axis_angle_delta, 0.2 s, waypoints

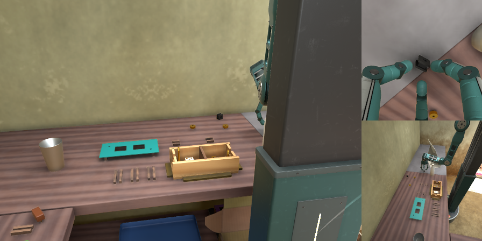R 395 -135 56, 0 0 -100, -27 96 0, 35, tips 0 -26 153, 22 13 152, -22 13 153. Base. Camera -621 358 534, 91 -11 -39, -13 -99 -3

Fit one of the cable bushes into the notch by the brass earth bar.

position: 0.0 0.1 -0.1; index: 0.0 0.0 0.1; middle: 0.1 -0.1 0.0
base: 0.0 0.0 0.0
